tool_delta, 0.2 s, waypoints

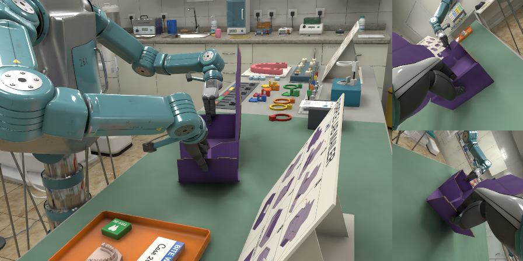R 2 389 833, 28 95 17, 4 -19 98, 0, tips 16 37 123, 17 49 124, 7 44 69. L 26 398 1170, -1 98 -21, 3 21 98, 0, tips 16 -35 123, 16 -53 125, 7 -45 64. Base. Camera 1300, -2 34 94, 100 5 0

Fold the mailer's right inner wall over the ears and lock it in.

R494523482513503500500t503529486i506473484m500500498 L500502505500500500500t503474489i506527485m500500500 B500500500
